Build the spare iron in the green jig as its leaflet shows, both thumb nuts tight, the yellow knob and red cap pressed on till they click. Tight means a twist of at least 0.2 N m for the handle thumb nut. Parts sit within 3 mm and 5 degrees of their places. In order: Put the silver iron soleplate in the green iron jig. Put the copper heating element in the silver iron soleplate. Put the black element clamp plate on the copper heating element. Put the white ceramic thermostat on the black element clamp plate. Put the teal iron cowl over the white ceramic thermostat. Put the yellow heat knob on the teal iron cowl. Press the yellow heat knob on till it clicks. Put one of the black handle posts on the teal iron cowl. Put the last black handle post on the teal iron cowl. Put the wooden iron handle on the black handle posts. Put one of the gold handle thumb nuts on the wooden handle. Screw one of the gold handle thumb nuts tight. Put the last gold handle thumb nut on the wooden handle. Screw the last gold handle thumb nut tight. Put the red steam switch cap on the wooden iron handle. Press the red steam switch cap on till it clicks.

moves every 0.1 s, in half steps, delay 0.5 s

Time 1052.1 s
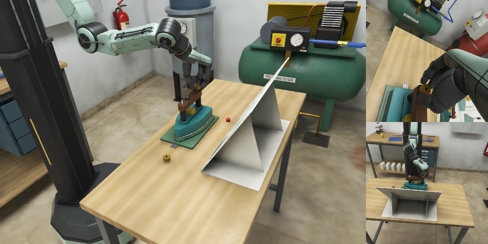C532 R505610494500600499573501568021t519536647i531576649m508577649r486551568e409562511

R502496501502452501500t500502500i499500500m499500500r500500502
Rt501511498i499497499m499497499r500500498
Rt500504500i500498500m500498500r500500499
Rt500502500i501500500m501500500
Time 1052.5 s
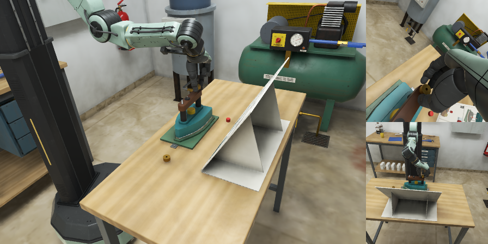C532 R506610494500600499520501598024t519533648i531577650m508577649r487549575e426550503

Rt501511497i499496499m500496498r500500499
R499502502500520500500t503522493i498491497m499491496r500500496
R499502502500546500500t503527490i498489496m499488495
R499500502500564500500r500500496
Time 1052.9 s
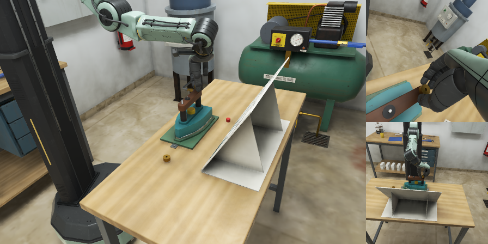C532 R506610494500600500492500600022t519535649i530575650m508575649r486548580e436540500

R499500502500574500500t503526491i499489496m500488495r500500497
R500500503498578499500r500501497
R500500503498580499500r500501497
R500500500501582498500m499488495r500501497
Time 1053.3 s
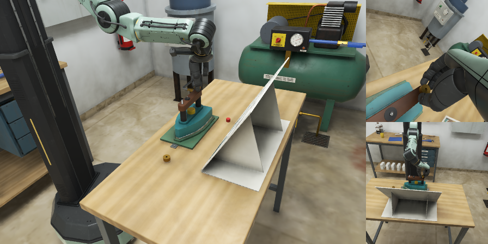C532 R506610494500600500503500600016t519537648i530572649m508574649r486549576e435542500

R500500500501580498500
R499500502498576499500i498491497r500501497
R500500500498574499500
R500500500498570499500
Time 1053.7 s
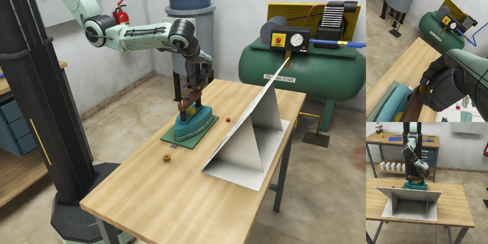C532 R506610494499600499556501583015t519538648i531571649m509574649r486549572e420555505

R500500500498566499500r500501499
R500500500498564499500
R500500500498562499500
R500500500498560499500
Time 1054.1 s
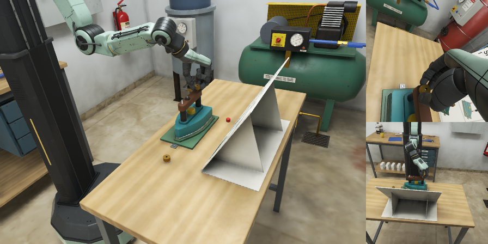C532 R506610494499600500590501544015t519538648i531571649m508574649r486550569e405564514

R500500500500560500500
R500500500500560500500t505524492
R500500500500560500500
R500500500499562502500
